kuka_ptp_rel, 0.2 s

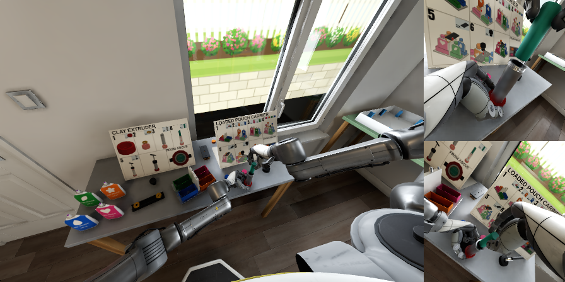R joints 60 87 -102 135 10 -44 92, 496 -313 186, 0 0 -100, 98 20 0, 16, tips 16 35 135, 25 67 135, 7 68 136, -11 45 63. L joints 28 -5 -66 63 3 -16 89, 501 -312 16, -21 -80 -57, -97 25 0, 26, tips 13 -19 134, 17 -75 135, 7 -48 68, -11 -47 60. Torso joints 841. Camera 135 -22 744, 71 -16 -69, -22 -98 0

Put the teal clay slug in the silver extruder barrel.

R: PTP_REL {A1 -0.23, A2 -0.21, A3 0.05, A4 -0.12, A5 -0.26, A6 -0.08, A7 0.17}
R: GRIP(0.8)
L: GRIP(11.3)
